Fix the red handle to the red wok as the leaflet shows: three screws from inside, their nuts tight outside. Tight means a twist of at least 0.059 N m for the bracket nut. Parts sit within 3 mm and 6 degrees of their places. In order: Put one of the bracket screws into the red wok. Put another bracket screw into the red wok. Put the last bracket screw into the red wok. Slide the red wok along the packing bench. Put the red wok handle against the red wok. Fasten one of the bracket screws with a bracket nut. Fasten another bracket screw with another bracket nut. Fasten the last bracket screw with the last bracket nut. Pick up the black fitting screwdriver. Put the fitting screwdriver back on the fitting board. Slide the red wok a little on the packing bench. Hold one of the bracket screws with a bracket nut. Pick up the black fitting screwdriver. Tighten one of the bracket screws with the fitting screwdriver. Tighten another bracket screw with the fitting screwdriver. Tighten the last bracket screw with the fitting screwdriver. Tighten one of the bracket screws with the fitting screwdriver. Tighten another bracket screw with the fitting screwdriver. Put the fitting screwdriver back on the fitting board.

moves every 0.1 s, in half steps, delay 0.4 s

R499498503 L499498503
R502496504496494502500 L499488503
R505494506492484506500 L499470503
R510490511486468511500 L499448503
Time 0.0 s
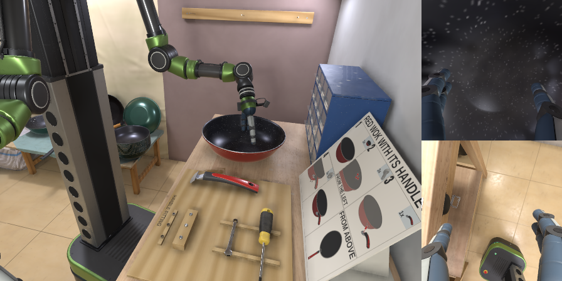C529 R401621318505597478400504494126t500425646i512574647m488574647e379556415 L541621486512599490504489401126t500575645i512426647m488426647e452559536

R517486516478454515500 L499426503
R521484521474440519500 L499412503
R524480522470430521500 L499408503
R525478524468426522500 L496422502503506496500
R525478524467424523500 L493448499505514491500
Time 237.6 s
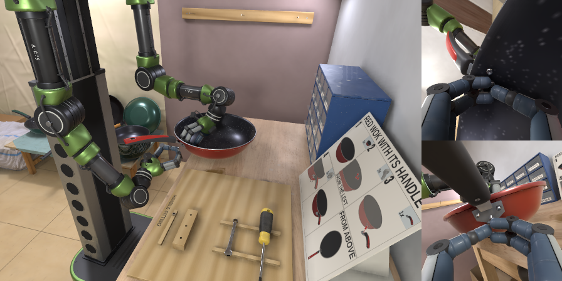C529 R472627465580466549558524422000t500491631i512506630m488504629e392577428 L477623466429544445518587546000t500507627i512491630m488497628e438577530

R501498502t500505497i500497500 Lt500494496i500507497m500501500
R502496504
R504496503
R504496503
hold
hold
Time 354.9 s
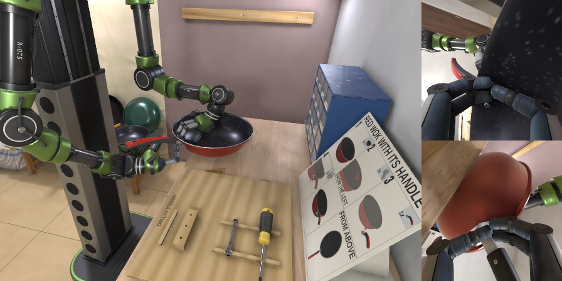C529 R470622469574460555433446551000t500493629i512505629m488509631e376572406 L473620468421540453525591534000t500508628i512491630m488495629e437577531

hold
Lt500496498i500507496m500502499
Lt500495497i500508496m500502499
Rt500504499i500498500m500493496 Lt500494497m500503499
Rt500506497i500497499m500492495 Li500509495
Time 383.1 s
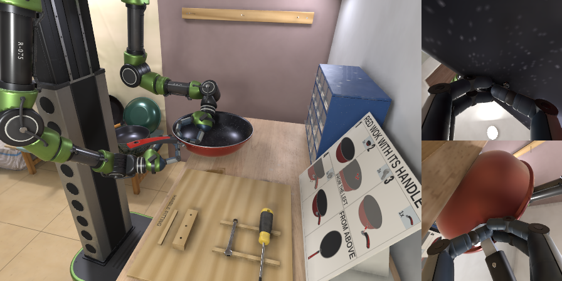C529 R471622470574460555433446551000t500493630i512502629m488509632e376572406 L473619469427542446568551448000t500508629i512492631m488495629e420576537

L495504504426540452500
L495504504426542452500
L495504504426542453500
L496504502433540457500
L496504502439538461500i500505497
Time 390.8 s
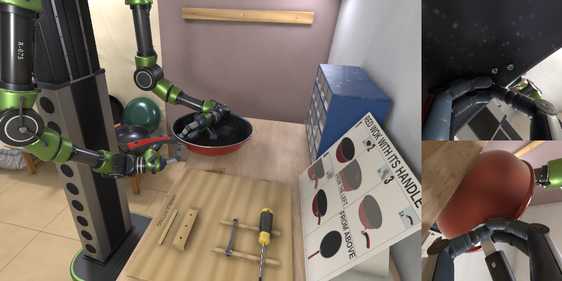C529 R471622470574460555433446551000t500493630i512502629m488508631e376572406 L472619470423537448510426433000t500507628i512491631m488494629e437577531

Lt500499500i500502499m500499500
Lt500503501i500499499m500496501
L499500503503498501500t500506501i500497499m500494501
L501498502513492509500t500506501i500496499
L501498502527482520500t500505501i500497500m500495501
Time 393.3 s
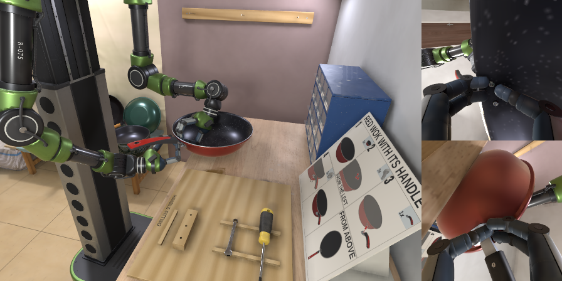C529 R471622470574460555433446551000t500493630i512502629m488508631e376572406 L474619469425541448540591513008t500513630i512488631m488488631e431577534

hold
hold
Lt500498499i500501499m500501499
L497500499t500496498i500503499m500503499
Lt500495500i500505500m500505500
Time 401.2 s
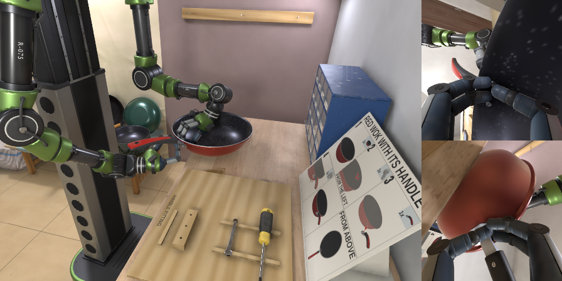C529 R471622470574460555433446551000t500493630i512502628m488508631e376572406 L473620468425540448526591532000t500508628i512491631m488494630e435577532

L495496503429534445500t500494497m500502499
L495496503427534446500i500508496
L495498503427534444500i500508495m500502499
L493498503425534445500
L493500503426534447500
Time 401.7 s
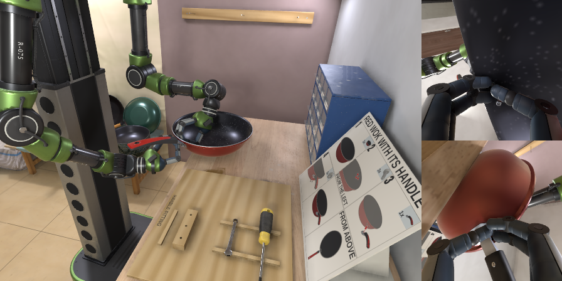C529 R471622470574460555433446551000t500493630i512502628m488508631e376572406 L473619468426542448554583491000t500507628i512491631m488496628e427577536

L493500503424534448500
L495502504424536448500
L495502504424538448500
L495502504425538450500
L495502504425540450500
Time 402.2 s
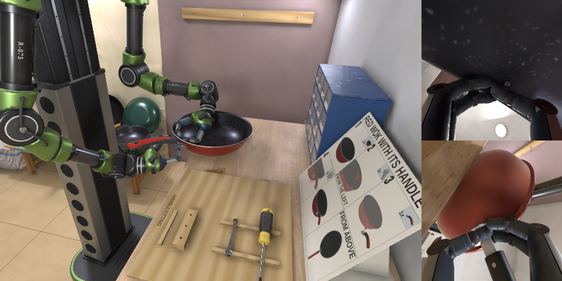C529 R471622470574460555433446551000t500493630i512502628m488508631e376572406 L473618469428542445570547445000t500507629i512491631m488497628e419575537

L495504504426542452500
L496504502426542452500
L496504502432540455500
L496502502440536458500
L497502504450532466500
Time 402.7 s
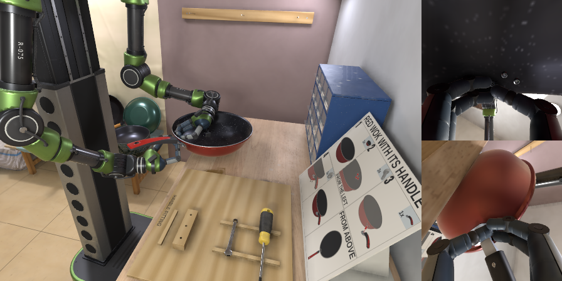C529 R471622470574460555433446551000t500493630i512502628m488508631e376572406 L472618470427538443554481418000t500507629i512491631m488497628e423576534

L499502503460526473500
L498502501474518484500
L498500501487510491500
hold
hold
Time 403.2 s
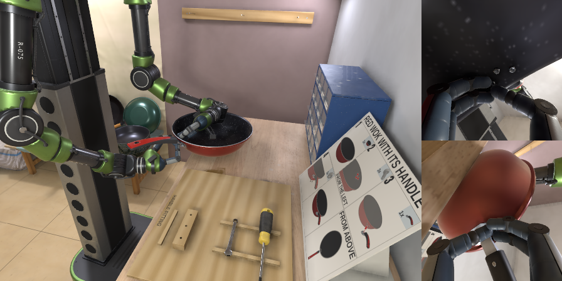C529 R471622470574460555433446551000t500493630i512502628m488508631e376572406 L472619470424537446522436426000t500507629i512491631m488497628e433577532

hold
Lt500495497i500507496
Lt500498499i500503499m500501500
Lt500501500i500499500m500499500
L498500501503498501500t500502500i500498500m500498500
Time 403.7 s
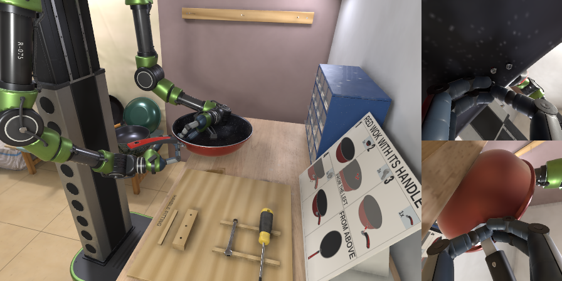C529 R471622470574460555433446551000t500493630i512502628m488508632e376572406 L472619470423537448508425435000t500507629i512491631m488497628e437577531

L499498503513490509500t500504500i500496500m500496500
L501498502527482520500t500504500m500496500
L501496502549468536500i500499500m500495500
L502494499565458548500t500502501m500495502
L500494500578450556500
Rt500507496m500490493 L501496497583448558500t500501501m500497502
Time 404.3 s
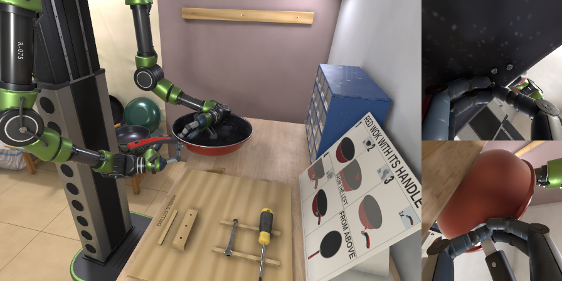C529 R471622470574460555433446551000t500493630i512502628m488508631e376572406 L472619471423537448512428432001t500510629i512488631m488495628e436577531

L501496497586448558500t500501500
L502496495586448558500
L502498495588450558500
L505498496589452559500
L505500496589454561500
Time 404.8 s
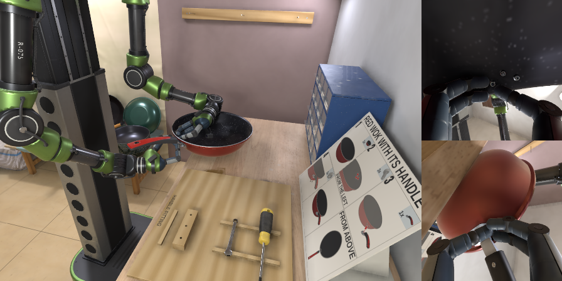C529 R471622470574460555433446551000t500493630i512502628m488508631e376572406 L472618470426537444552477417007t500512629i512488631m488489630e425576534

L505500496589454561500
L505502496588456562500
L505504497589456564500
L505504497588456567500
L504504498587456565500
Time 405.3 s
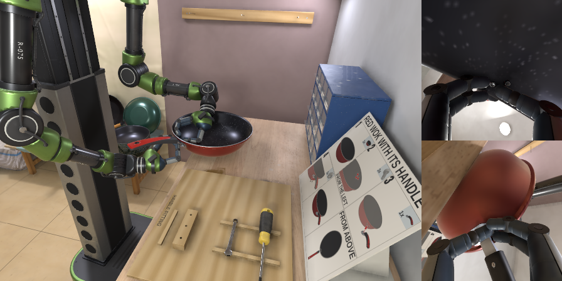C529 R471622470574460555433446551000t500492630i512501628m488508631e376572406 L473618469428542444569549447008t500513629i512488631m488489630e419575537

L502504499581458561500
L500504500570462553500
L500504500547474537500
hold
hold
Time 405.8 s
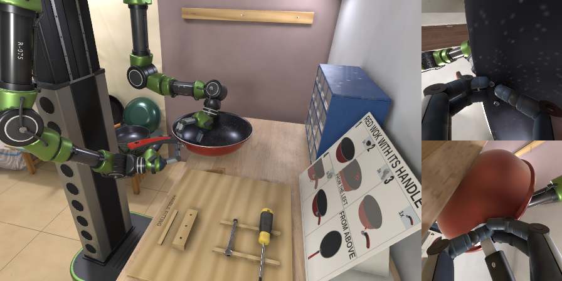C529 R471622470574460555433446551000t500492630i512501628m488508631e376572406 L473619469425541447542590510008t500513629i512488631m488489630e429577535

hold
Rm500491495
L498498501500500500500
hold
L497498499t500499500i500501500m500501500
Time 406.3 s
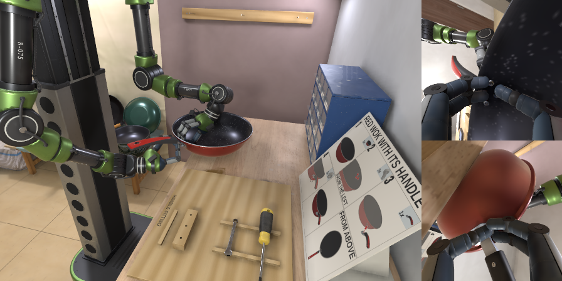C529 R471622470574460555433446551000t500492630i512501628m488508630e376572406 L474620469425539447520590538008t500513629i512488631m488489630e436577532

L496498500t500496498i500503498m500503499
Lt500495500i500505500m500505500
L496498500i500505500
Lt500497501i500499501m500504501
Lt500501500i500500499m500499500
L496500502496502497500t500498498i500503498m500501499
L496500502489506492500
L498498501481510485500t500497499m500502499
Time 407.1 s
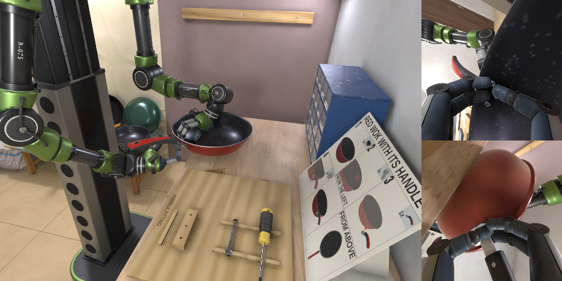C529 R471622470574460555433446551000t500492630i512501628m488508630e376572406 L473620469425539447520590538001t500509629i512491630m488492630e436577532

L498498501473516477500t500497499
L497498499463522469500i500504498m500502499
L497496499451526459500m500501500
Rt500508495m500492496 L496496500442530453500
L496496502435532449500
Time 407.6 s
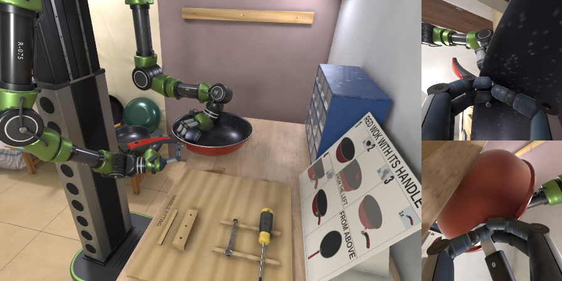C529 R471622470574460555433446551000t500492630i512501628m488508630e376572406 L473620469425539447523591535000t500508628i512491631m488494630e435577532

L495496503432534446500i500505497m500501499
L495498503429534445500t500496498i500506497
L495498503427534444500m500502499
L495498503427534444500t500495497i500507496m500502499
L495500503426534447500t500494497i500508496m500502499
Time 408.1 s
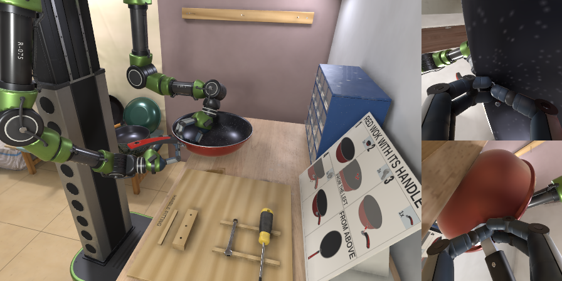C529 R471622470574460555433446551000t500492630i512501628m488508630e376572406 L473619468426542448548588502000t500508628i512491631m488495629e427577536

L495500503426534447500m500502499
L495502504425536450500t500494496m500502499
L495502504425536450500t500493496
L495502504425538450500
L495502503425540450500
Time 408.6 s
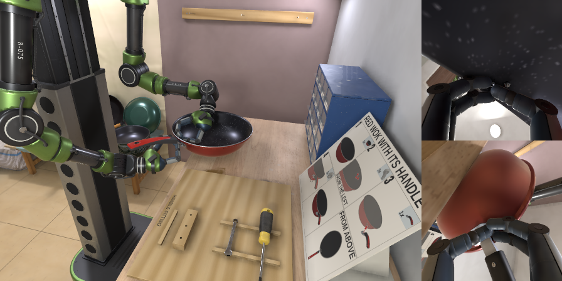C529 R471622470574460555433446551000t500493630i512501628m488508631e376572406 L472618469429542444570546446000t500508629i512491631m488497628e419575537

L495502503425542450500
L495504503425542450500
L495504503428542452500i500509495m500502499
L495504503437540457500
L496502502447534463500
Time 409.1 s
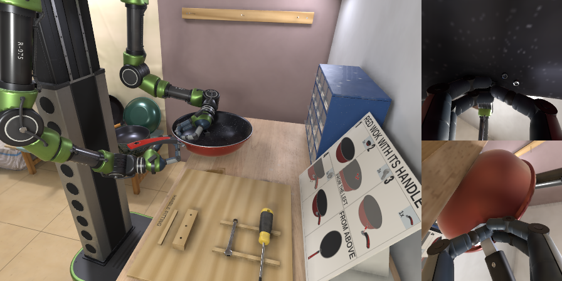C529 R471622470574460555433446551000t500493630i512501628m488508631e376572406 L472618470428539443560493420000t500507629i512491631m488497628e422576535

L497502504457530470500
L496502502467522478500
L496500502481514487500
L496500502
hold
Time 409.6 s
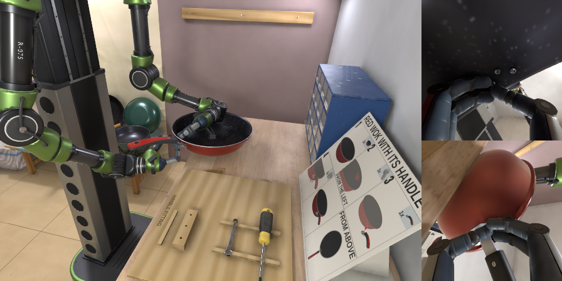C529 R471622470574460555433446551000t500493630i512501628m488508631e376572406 L472619470424537446522436426000t500507629i512491631m488498628e432577532

hold
hold
Lt500497498i500505497m500501499
Lt500499500i500501500m500501500
Lt500502500i500498500m500498500
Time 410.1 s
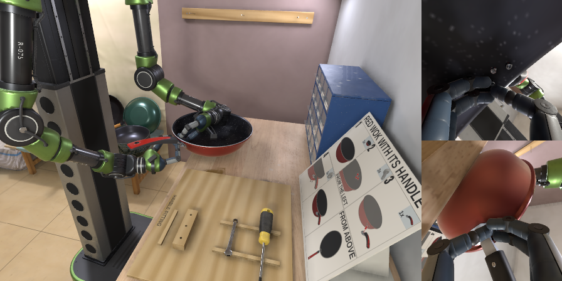C529 R471622470574460555433446551000t500493630i512501628m488508631e376572406 L472619470423537448509425435000t500507629i512491631m488498628e437577531

L498500501503498501500t500503500i500497500m500497500
L498498501513492509500t500505500i500495500m500495500
L501496502527482520500i500498500
L501496502548468535500i500499500m500497500
L503494501565456548500m500496501
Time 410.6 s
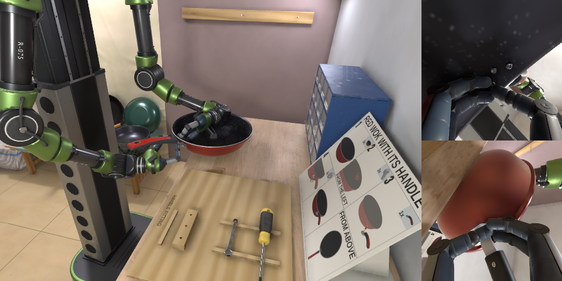C529 R471622470574460555433446551000t500493630i512501628m488508631e376572406 L472619471423537448508425435000t500508629i512490631m488497628e437577531

L500496500578450556500t500501501m500496502
L501496497583448558500
L500496496586448558500i500501499
L502496495586448558500
L502498495587450560500
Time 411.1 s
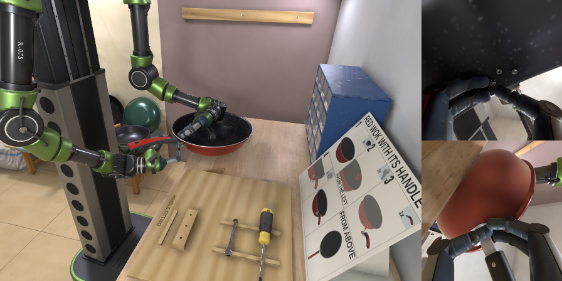C529 R471622470574460555433446551000t500493630i512501628m488508631e376572406 L472619471424536446529444422006t500512629i512487631m488492628e431577533

L503498496589452559500m500499500
L505500496589454561500
L505500496589454561500i500500501
L506502495589454564500
L505502497589456564500
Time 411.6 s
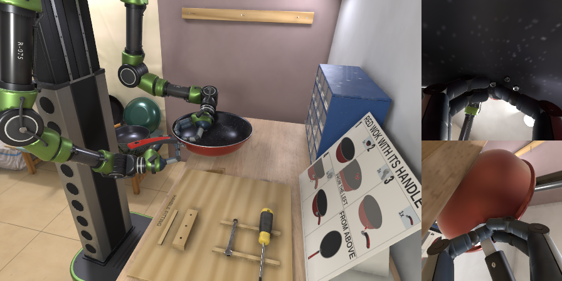C529 R471622470574460555433446551000t500493630i512501628m488508631e376572406 L472618470428540443568521430007t500513630i512488630m488489630e419575536

L505504497588456567500
L504504498585456566500
L502506499579458562500
L500506500568462554500
L500504500547474537500
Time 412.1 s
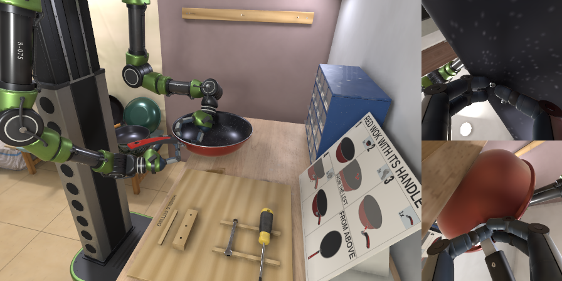C529 R471622470574460555433446551000t500493630i512501628m488508631e376572406 L473619469427542446558580484008t500513630i512488631m488488630e424576537

hold
hold
hold
hold
hold
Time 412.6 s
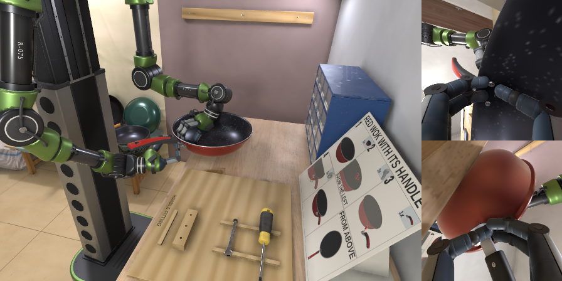C529 R471622470574460555433446551000t500493630i512501628m488508631e376572406 L474620469425539446522591536008t500513630i512488631m488488630e434577532

L497498499t500498499i500502499m500501500
L496498497t500496498i500503498m500502499
Lt500495500i500505500m500505500
Li500505500
Lt500496501m500504501
L496500502499500498500t500501501i500499500m500504501
L496500502495504494500t500498498i500502498m500501499
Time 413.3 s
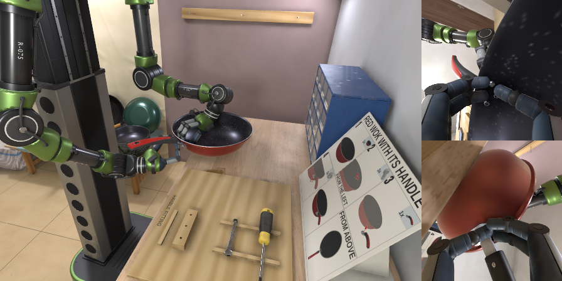C529 R471622470574460555433446551000t500493630i512501628m488508631e376572406 L473620469425539447520590538005t500511629i512489630m488489630e436577532

L496500500488508488500t500495496i500505497m500502498
L496498500478514482500t500494496i500506497m500502497
L496498500467518474500t500496497i500505497
L496496500456524464500t500495497i500506497
L496496500446528457500i500507496
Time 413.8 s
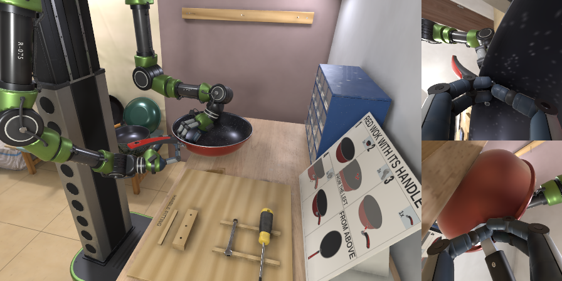C529 R471622470574460555433446551000t500493630i512501628m488508631e376572406 L473620469425540447521590538000t500508629i512491631m488494631e435577532

L496496502438532450500t500494496m500502499
L495496503434534445500
L495496503430534443500i500508496
L495496503428534443500
L495498503427534444500
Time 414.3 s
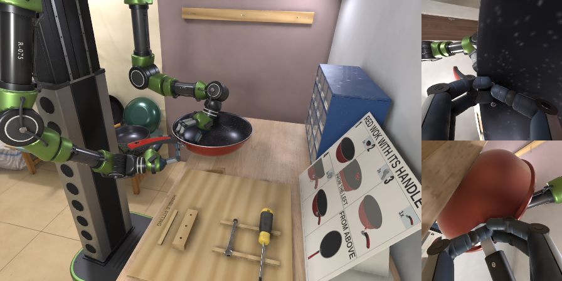C529 R471622470574460555433446551000t500493630i512501628m488508631e376572406 L473619468426541447542590512000t500508628i512491631m488496628e430577534

L495498503426534447500
L494500505426534447500
L494500505424536448500
L495502504424536448500
L495502504424536448500
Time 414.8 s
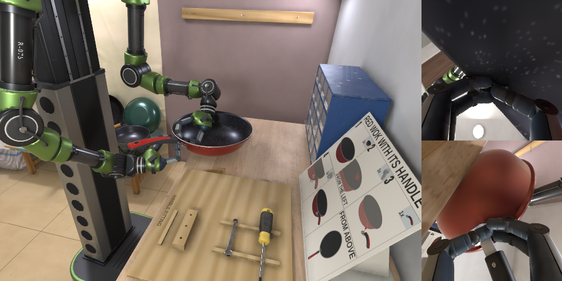C529 R471622470574460555433446551000t500493630i512501628m488508631e376572406 L473619469428543446566566465000t500508628i512491631m488497628e421576537

L495502504424538448500
L495502504424540448500
L495504503424542448500
L496504502426542449500
L496504502432540455500
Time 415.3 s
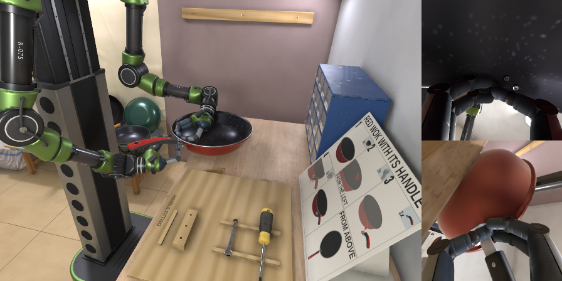C529 R471622470574460555433446551000t500493630i512501628m488508631e376572406 L472618469428539443564506423000t500508628i512491631m488497628e420576536

L496502502441536460500
L498502501450530466500
L498502501460524473500
L498500501473516482500
Lt500494498i500509495
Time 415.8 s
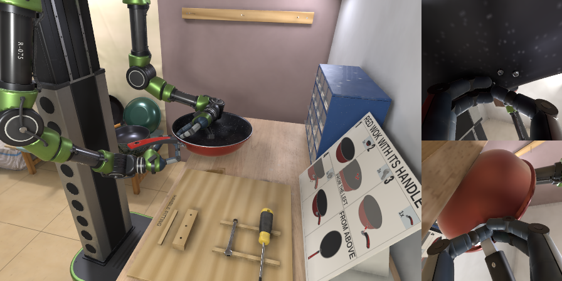C529 R471622470574460555433446551000t500493630i512501628m488508631e376572406 L472619470425537445532448421000t500507628i512491631m488497628e429577533

hold
hold
hold
Lt500495498i500507496
Lt500498499i500503499
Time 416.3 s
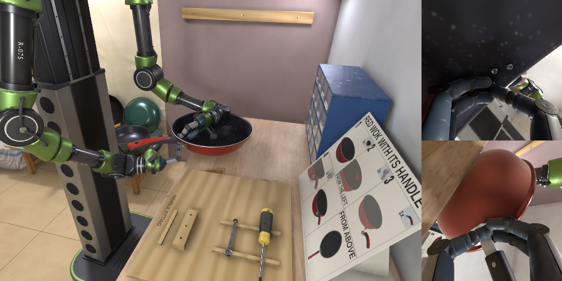C529 R471622470574460555433446551000t500493630i512501628m488509631e376572406 L472619470423537448509425434000t500507628i512491631m488497628e436577531

Lt500501500i500499500m500499500
L498500501503498501500t500503500i500498500m500498500
L499500503513492509500t500504500i500496500m500496500
L501498502527482520500t500504500m500496500
L501496502549468536500t500503500i500498500
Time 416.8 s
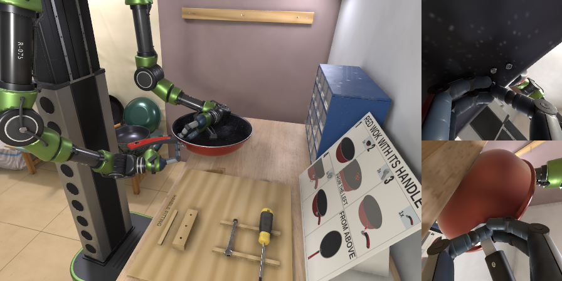C529 R471622470574460555433446551000t500493630i512501628m488509631e376572406 L472619470423537448508425435000t500507629i512491632m488497628e437577531

L503494501565456548500m500496501
L500494500578450556500t500502501m500496502
L501494497581448558500i500501499
L500496496584448559500
L502496495586448558500
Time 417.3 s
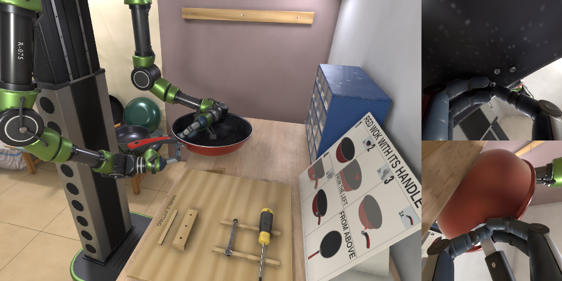C529 R471622470574460555433446551000t500493630i512501628m488508631e376572406 L472619470424536446521435427004t500511629i512487632m488493628e433577532

L503498496589450559500m500499501
L503498496589452559500
L505500496588452562500
L505500496588454562500
L505502496589456564500
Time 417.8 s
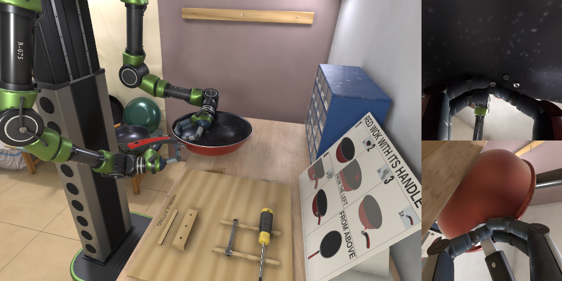C529 R471622470574460555433446551000t500493630i512501628m488508631e376572406 L472618470428539442562499422007t500513630i512488631m488489630e420576535

L505502497589456564500
L505504497588456567500
L505504497585456566500
L504506498579458562500
L500506500569462556500
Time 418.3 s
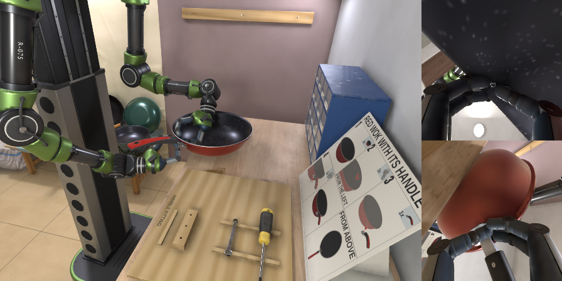C529 R471622470574460555433446551000t500493630i512501628m488508631e376572406 L473619469428542445564571471008t500513630i512488630m488489631e421576537

L499504498547474537500
hold
L498500501
hold
hold
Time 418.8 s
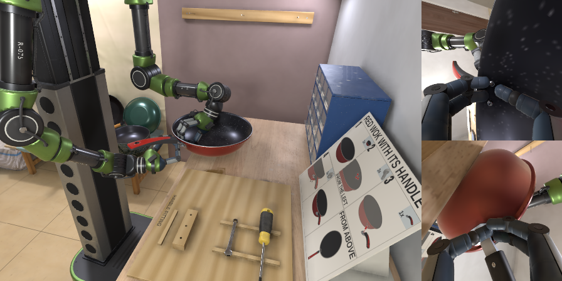C529 R471622470574460555433446551000t500493630i512501628m488509631e376572406 L474620469426540446530592527008t500513630i512488630m488489631e433577533

L498498501500500500500
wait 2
L497500499t500498499i500501500m500501500
Lt500496498i500502499m500503499
L496500500t500495500i500505500m500505500
Lm500505500
Lt500496501i500504500m500504500
Lt500499500i500501500m500500499
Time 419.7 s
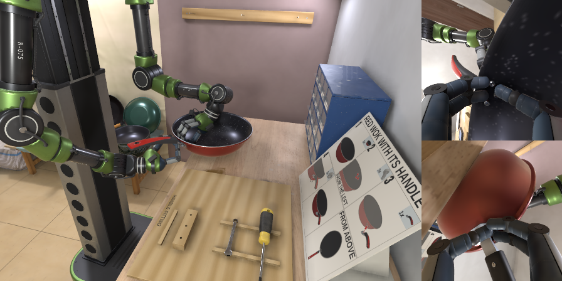C529 R471622470574460555433446551000t500493630i512501628m488508631e376572406 L473620469425539446520590539007t500513630i512488630m488489631e435577532

L497500499493504495500t500497498i500503498m500501499
L497498499486508489500t500498498
L497498499477514480500i500504498m500502500
L497498499467518474500t500497498
L496496500456524464500i500505497m500502499
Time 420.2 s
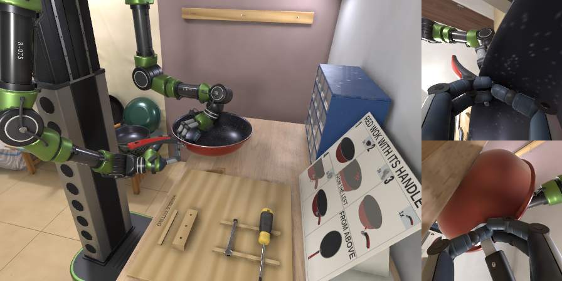C529 R471622470574460555433446551000t500493630i512501628m488509631e376572406 L473620469425540446520590539000t500508630i512491631m488494630e435577532

L496496500448528456500t500496498
L496496502440532449500t500497499
L496496502434534445500t500496498
L495496503431534444500i500506497m500501500
L495496503428534443500t500495497i500507496m500502499
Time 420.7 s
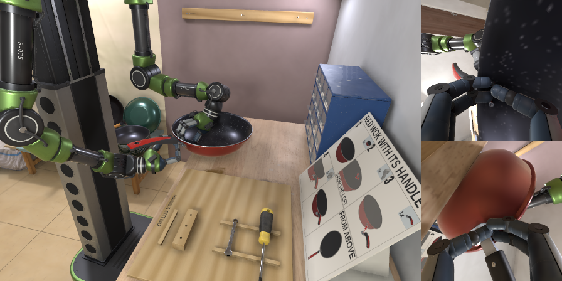C529 R471622470574460555433446551000t500493630i512501628m488508631e376572406 L473620468425540447535591520000t500508629i512491631m488495630e432577534

L495498503427534444500t500494497
L495498503425534445500t500493496i500508496m500503499
L493498503426534447500m500502499
L493500503426534447500m500502499
L493500503426536447500m500502499
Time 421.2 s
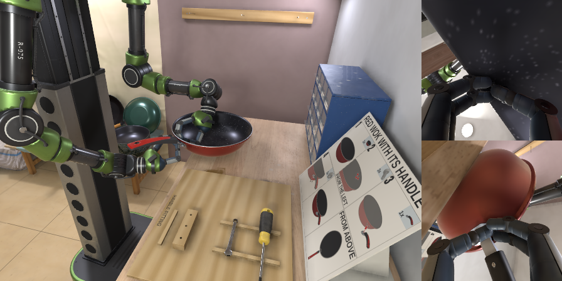C529 R471622470574460555433446551000t500493630i512501628m488509631e376572406 L473619469428543446564570470000t500507629i512491631m488496629e422576537

L493502503424538448500
L495502504425538450500
L495502504425540450500
L495502504426542449500
L495502503427542451500
